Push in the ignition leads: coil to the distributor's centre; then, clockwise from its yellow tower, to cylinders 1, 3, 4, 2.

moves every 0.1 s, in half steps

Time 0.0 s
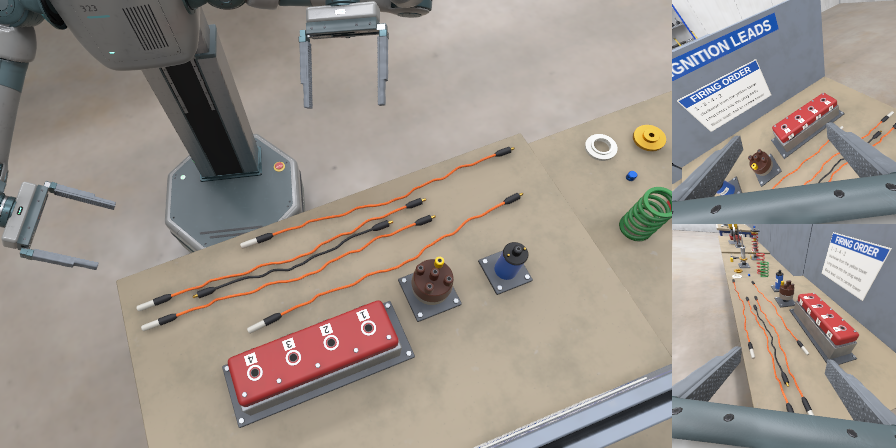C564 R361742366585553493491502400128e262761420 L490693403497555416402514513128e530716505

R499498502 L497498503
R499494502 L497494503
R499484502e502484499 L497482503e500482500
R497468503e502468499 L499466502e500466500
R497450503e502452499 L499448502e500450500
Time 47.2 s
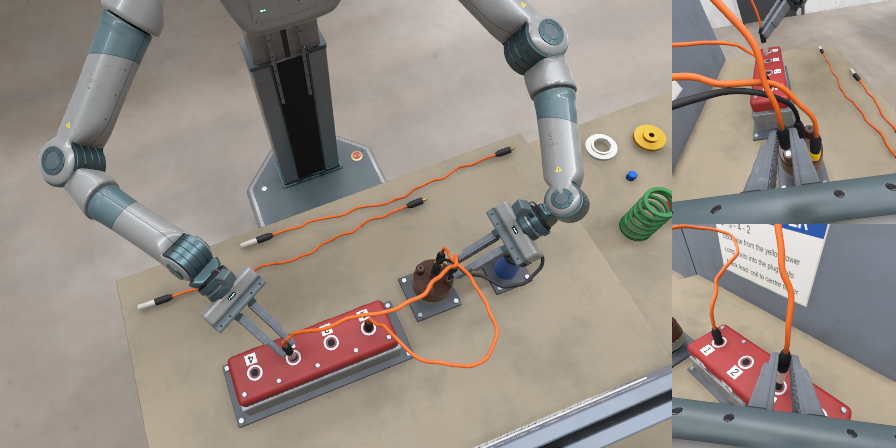C564 R456761307563557447436500423017e348718397 L544768349423557472466499594017e589707450

hold
R499498502 L497496503
R497498503
hold
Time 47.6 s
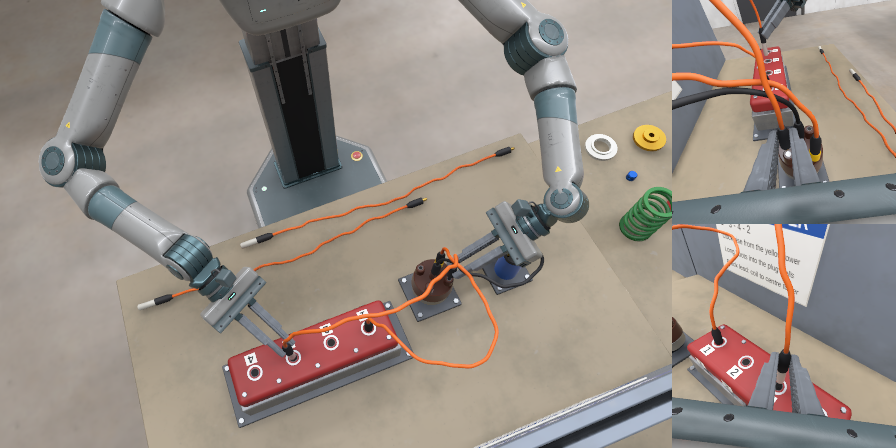C564 R456761307563557447436500423017e348718397 L544768349423557472466499594017e589707450

hold
hold
hold
R501508504 L499504504
R502518506 L499510504
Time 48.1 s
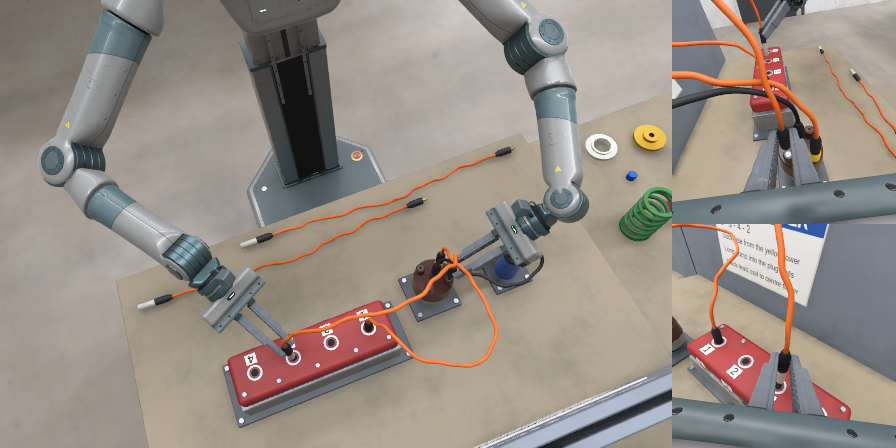C564 R456761307563557447436500423017e348718398 L544768349423557472466499594017e589707450

R502528506 L497518505
R501532504 L497520505
R501538504 L497522505
R501544504 L499524504
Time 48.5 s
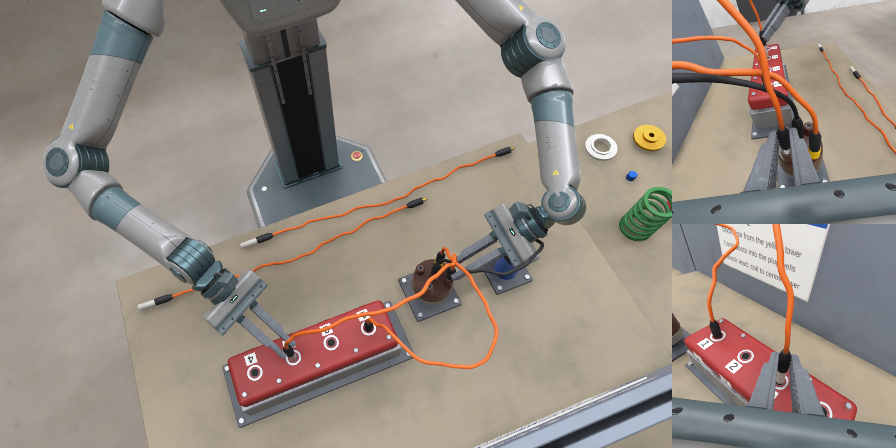C564 R456766308563557447436500423017e349720398 L544771349423557473466499594017e588709450

R499550504 L501524502
R499554502 L501526502
R501548502 L499528502499500498500
R501552502503500503500 L499534502501500496500
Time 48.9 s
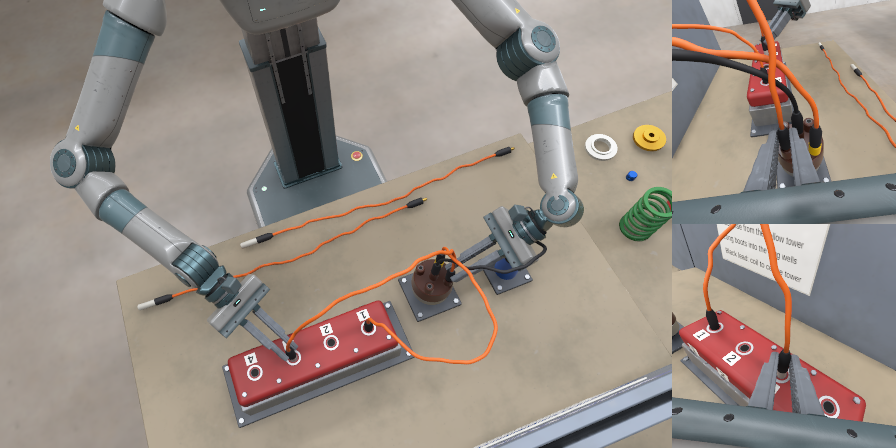C564 R456773308564556447436500423017e350723400 L544775349423557472466500594017e586711449

R501556502506500507500 L499538502503500495500
R501566502508500508500 L498544501505500495500
R501552502 L499544502
L499536502
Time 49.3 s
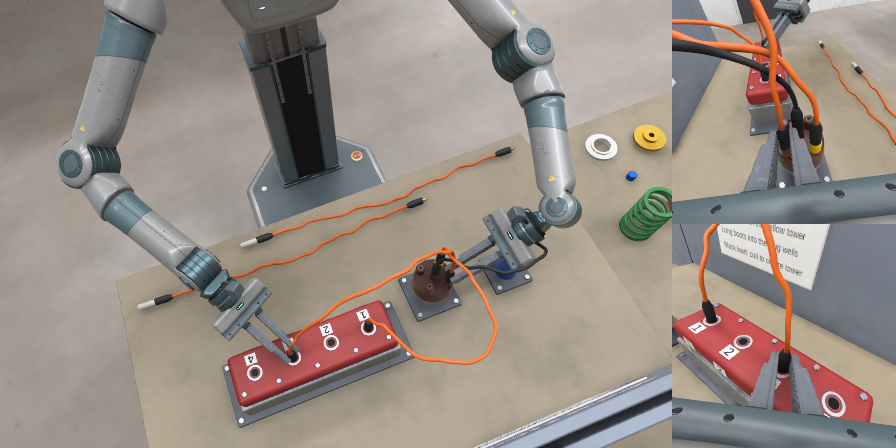C564 R456778307563556447436500423017e353725400 L544776349423557472466500594017e584712447

R499532504
hold
hold
hold
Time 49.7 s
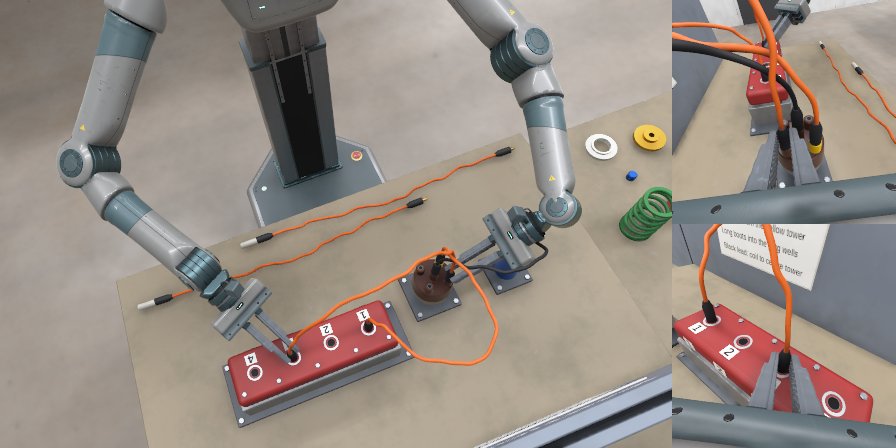C564 R456778307563556447436500423017e353725400 L544776349423557472466500594017e584712447

hold
hold
R499514504505500505500 L499516502503500495500
R499498504503500503500e493490496 L499498502502500499500
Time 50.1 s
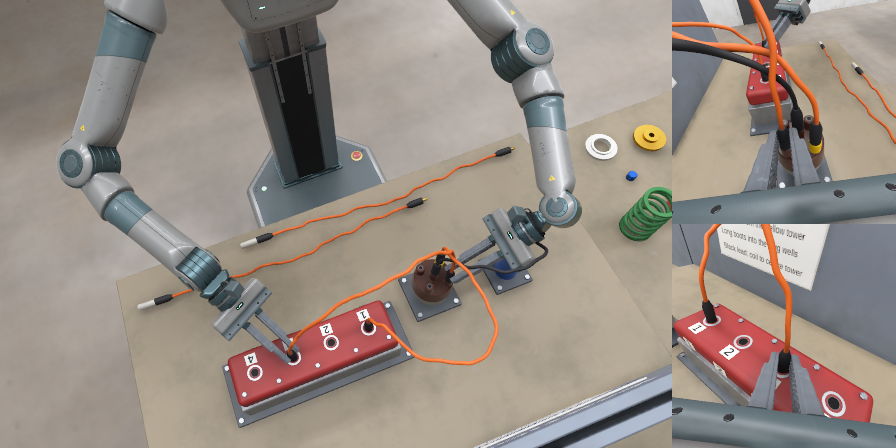C564 R456778307563556447436500423017e353725400 L544776349423557472466500594017e584712447

R499494504e493488496 L499494502
R499494504502500501500 L499492502
hold
hold
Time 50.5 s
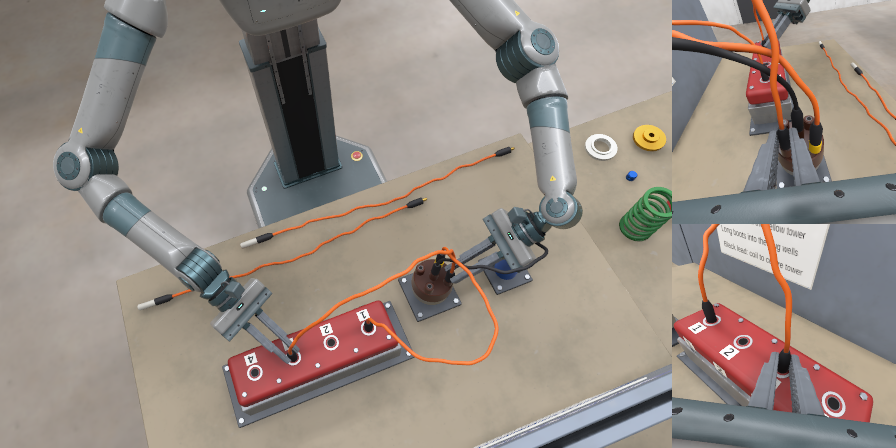C564 R456778307563557447436500423017e351724400 L544776349423557472466499594017e586712449

hold
L499496504
hold
hold
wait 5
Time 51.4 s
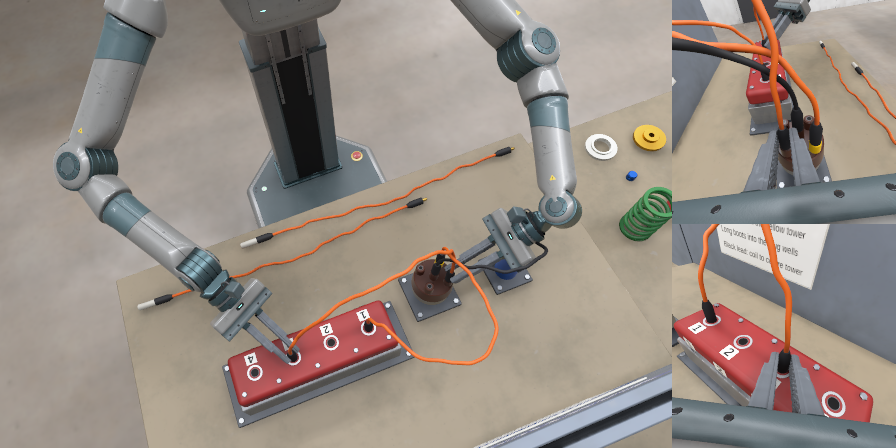C564 R456778307563557447436500423017e351724400 L544776349423557472466500594017e586712450

R499494504500500500510 L499496504500500500510
R499494504500500500507 L499496504500500500507
hold
hold
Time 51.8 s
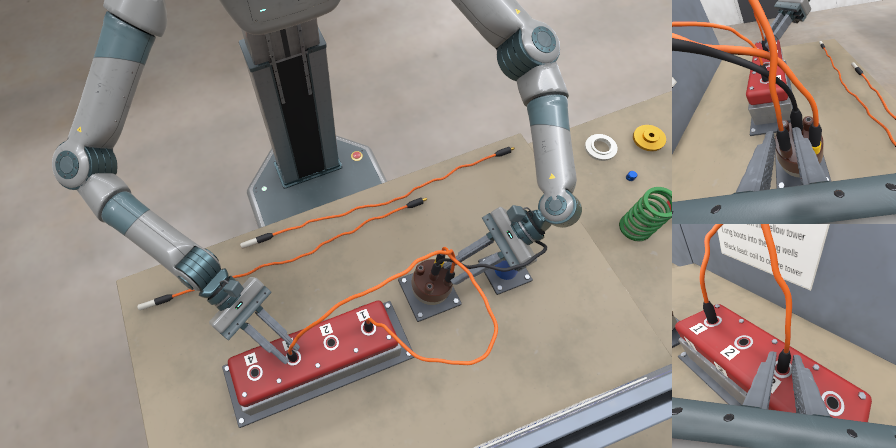C564 R456777308563557447436500423024e351724400 L544776349423557472465500594027e587711450

R501500502
R499496504 L503496503
R494490508 L508490506
R481480520 L516480514
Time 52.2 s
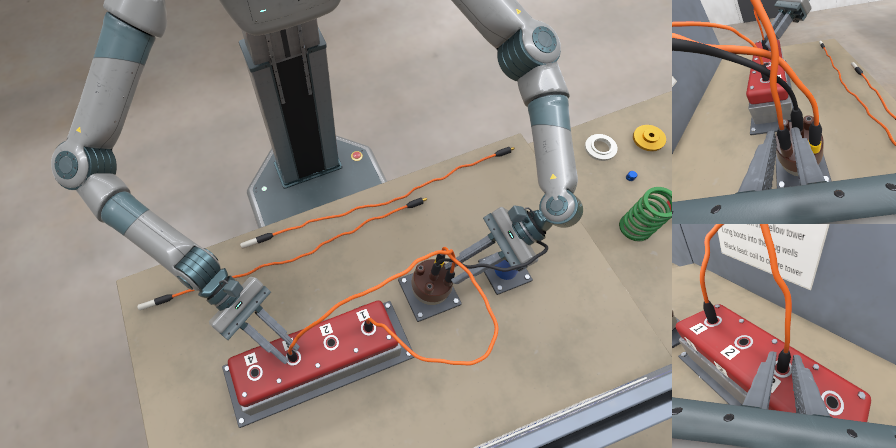C564 R456777308563557447436500423024e351724400 L544776349423557472465500594024e587711450

R467468532 L526470526
R448460545502496506500 L528464550
R428456555504492514500 L521458579499502498500
R412468563504486524500 L510464607504502491500
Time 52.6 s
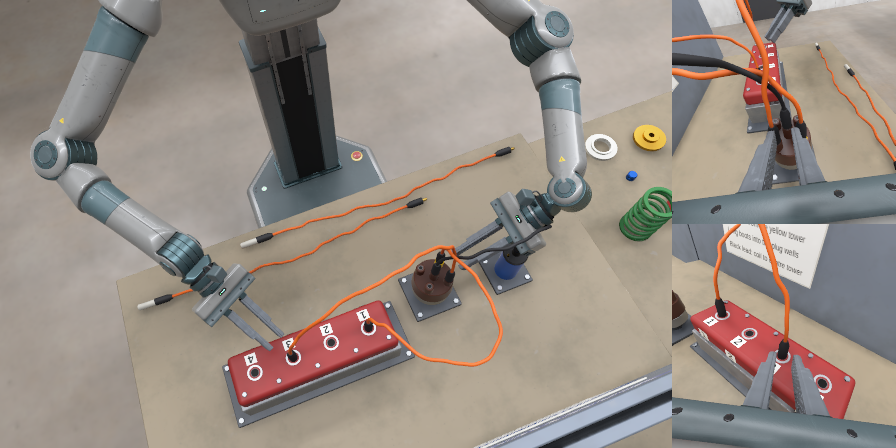C564 R448772314562559449437499423024e342719403 L548771355423558472465500594024e594709457

R402486566506480536500 L495472628507500481500
R395508564509472547507 L481488629512500470507
R388528559511468557500 L475506621517500456500
R385542556512466561500 L470526603520502445500
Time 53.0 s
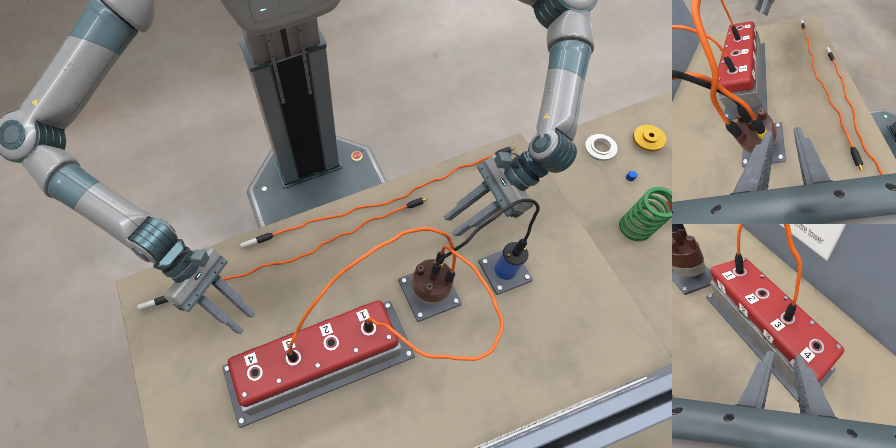C564 R429773325550577460452487413031e331706405 L546769378436574477465500594031e607701473

R382548555511464565500 L472540586523502438500
R382550555511464565500 L473550576524500435500
R384548554511464565500 L474554571525500433500e476460426
R384548554511464565500 L476556571525500431500e461472409
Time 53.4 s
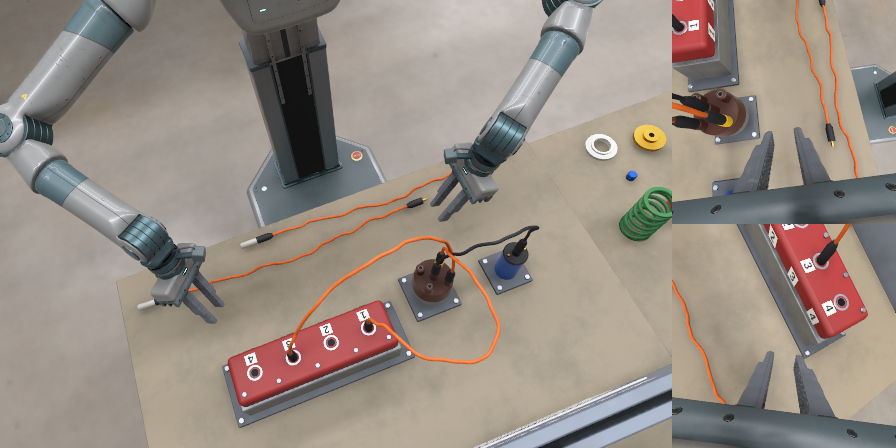C564 R410781334525593473477479405031e328699404 L541778391468594489466499594031e608692469

R382548555511464565500 L477556568525500431500
R382548555511464565500e510492485 L479556566525500431500
R384548554512464567500 L479556566525498431500
R384548554512466567500 L477556566524500429500
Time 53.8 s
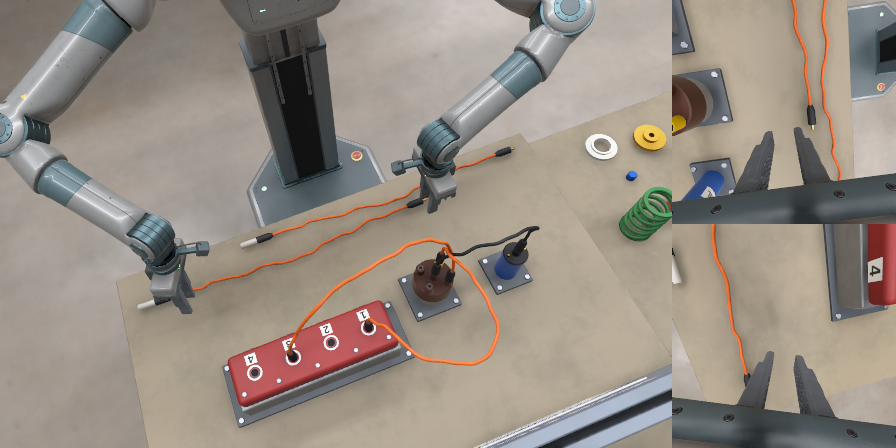C564 R390790343494598482505482402031e328697403 L537788402506600503465499594031e598691452

R386548554511466565500 L477558566524500429500
R390544553511466563500 L476554565523500434500
R399540548509468558500 L479548560521500438500
R418532541509474547500 L483538550516500450500
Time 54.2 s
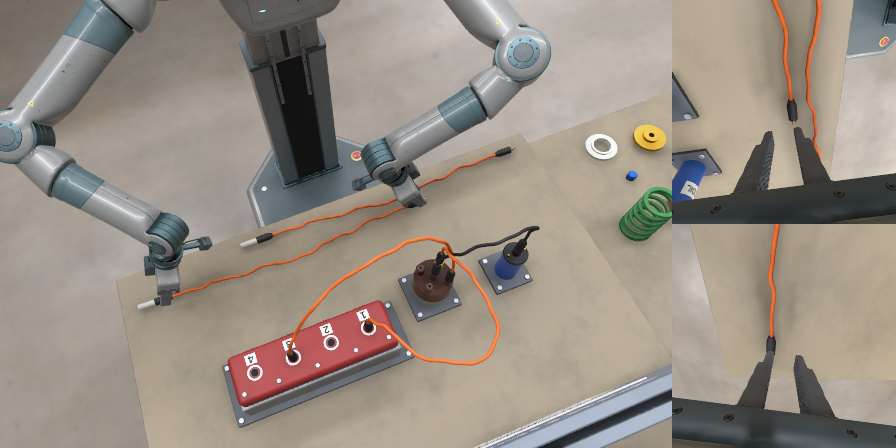C564 R374797350467593483526492404031e330700402 L533796410538591515465500594031e577699434

R442522530506482536500 L488528539513500463500
R466512520504490522500 L494516524508500477500
L497508513
R493500506
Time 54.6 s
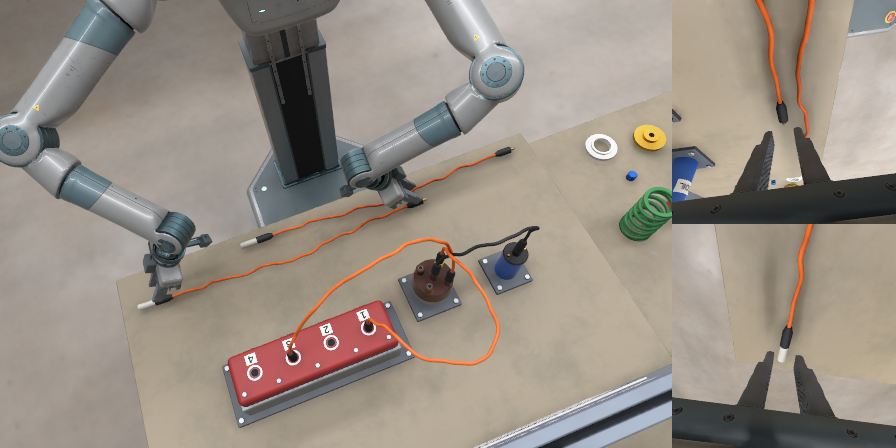C564 R366800353454587483534500406031e331702402 L532800415553582520465500594031e566705429

hold
hold
hold
R501506502 L501508504
R502518501499502502500 L503518503
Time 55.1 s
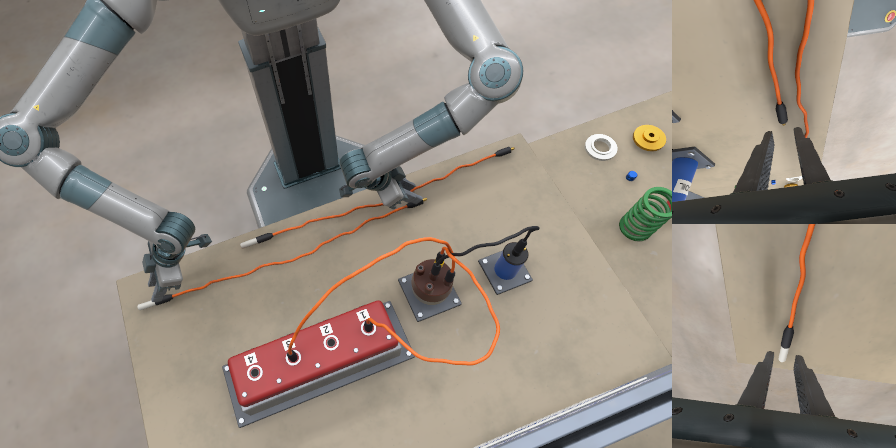C564 R366800354454587483534500406031e331702402 L532800415554582520465500594031e566705429

R504536501499504502500 L503536503
R504550501499506502500 L505550503
R504556501 L503558503499502502500
R502552501499504502500 L503554503
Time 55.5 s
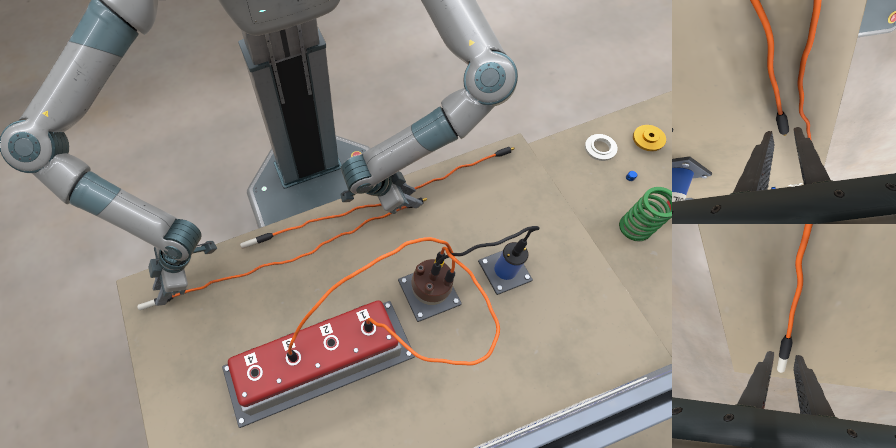C564 R366808353452586484532500405031e335707401 L532807415554582520465500594031e564709430

R503540503 L503540503
R501526502 L501528504
L501514502
hold
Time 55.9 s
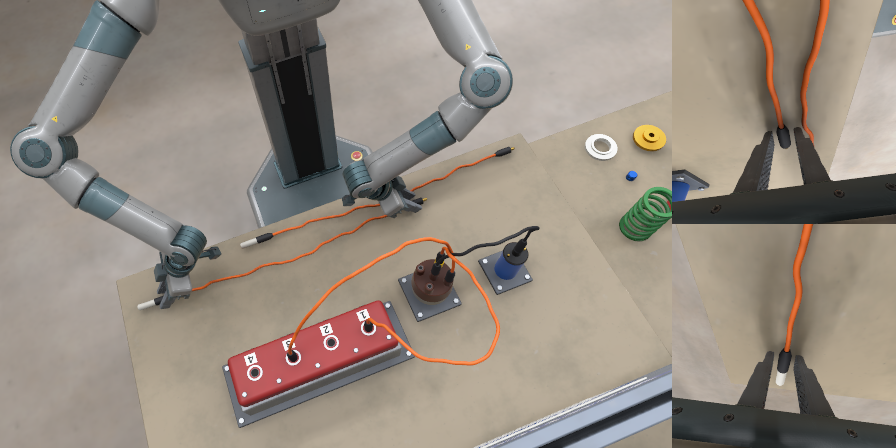C564 R366814353451586484531500405031e337710401 L532813416553582519466500594031e563712431

hold
R501498504500500500469 L501500502500500500469
hold
hold
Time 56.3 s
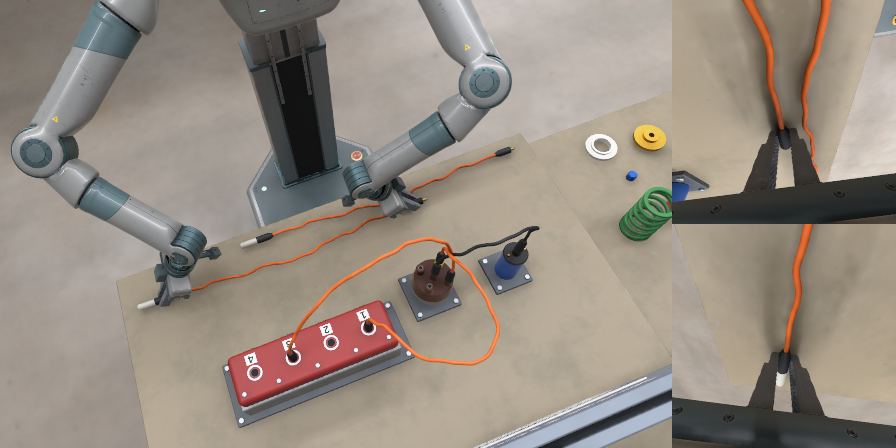C564 R366814353451586484531500405017e337710401 L532813416553582519466500594017e563712431

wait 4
R502490501 L501490502
R502480501499500498500 L501476502498498501500
R504466499499502496500 L502452501492494500500
R506452498499504490500 L502428499485486500500
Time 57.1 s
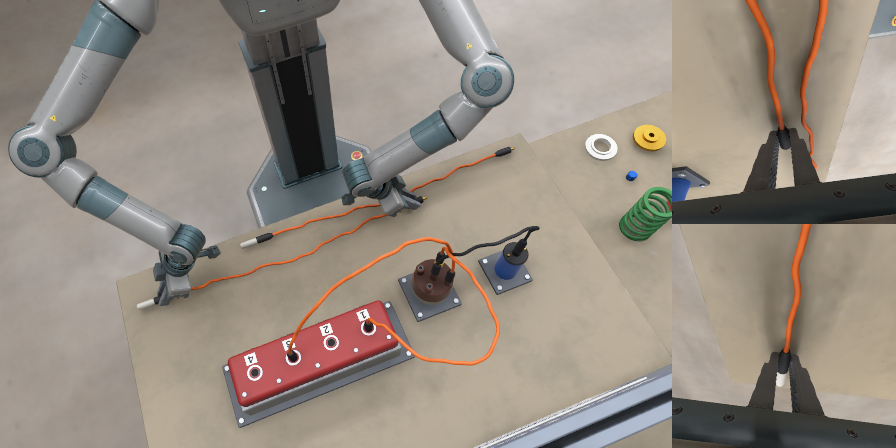C564 R366812353451586484531500405017e336709401 L532811415553583519465500594017e564711431

R511438495500506484500 L503406495475476500500
R514426490500508477500 L502390491465466501500
R524414483498510469500 L502380485457460501500e551432505
R531408477498514463500 L502378483453454502500e545412496
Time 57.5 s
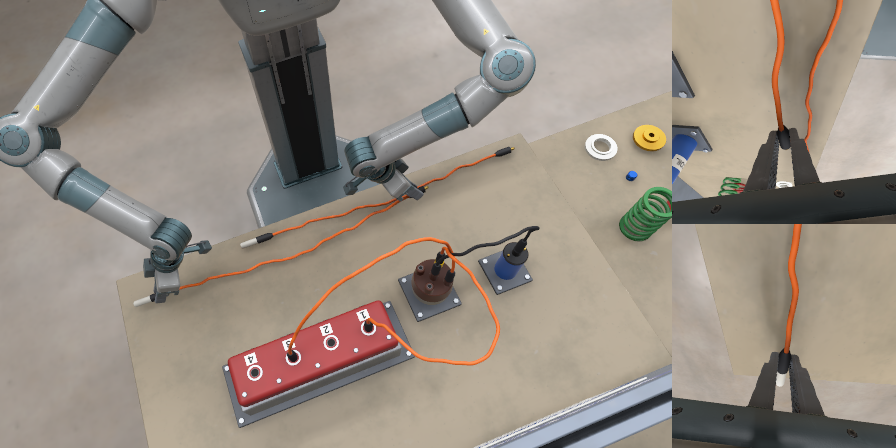C564 R369801352462591486527496404017e330702403 L532794414550586512450517585017e572702431

R542402466497516457500 L502376483451452503500e537404492
R549400460498518453500 L502376483449452503500e528394488
R556398456497518449500 L502376483449452502500e526394491
R558398455497518449500 L504376482449450502500e518386489
